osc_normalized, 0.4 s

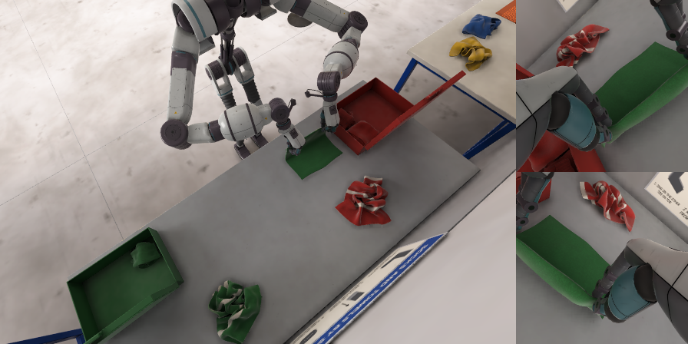R 635 -95 920, -16 -1 -99, 98 10 -16, 0, tips 21 43 154, 31 63 155, 6 65 154. L 650 108 920, -15 4 -99, -96 23 15, 0, tips 22 -43 154, 31 -63 155, 7 -62 153. Base. Camera 1087 -549 1988, -38 20 -90, 59 80 -7

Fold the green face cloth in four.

[0.184, -0.018, 0.003, -0.013, 0.081, -0.013, 1.00, 0.000, 0.000, 0.000, 0.000, 0.000, 0.000, 0.000, 0.000, 0.000, 0.183, -0.007, 0.008, 0.022, 0.071, 0.027, 1.00, 0.000, 0.000, 0.000, 0.000, 0.000, 0.000, 0.000, 0.000, 0.000, 0.000, 0.000, 0.000]
